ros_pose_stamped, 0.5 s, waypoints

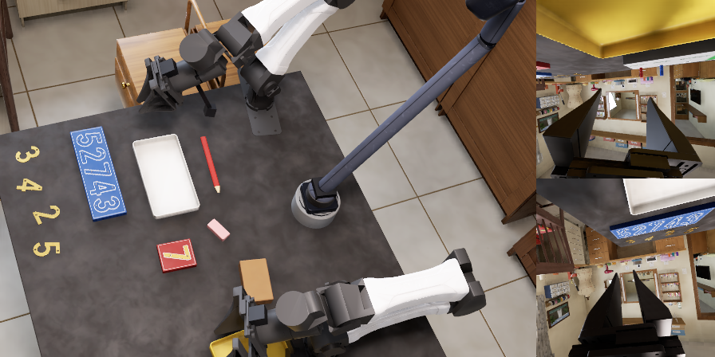R 347 -224 120, 87 1 -49, -4 100 -4, 24. L 277 302 86, 89 -10 -44, 23 94 25, 75. Camera 496 644 1339, -26 -46 -85, -96 21 18
right_pose: {position: {x: 0.3468, y: -0.2241, z: 0.1197}, orientation: {x: -0.027, y: 0.862, z: -0.007, w: 0.506}}
right_gripper: {position: 0.0240}
left_pose: {position: {x: 0.2768, y: 0.3023, z: 0.0864}, orientation: {x: 0.164, y: 0.833, z: 0.044, w: 0.526}}
left_gripper: {position: 0.0750}

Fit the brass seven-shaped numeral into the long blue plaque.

right_pose: {position: {x: 0.3233, y: -0.0376, z: 0.1072}, orientation: {x: 0.051, y: 0.911, z: -0.036, w: 0.407}}
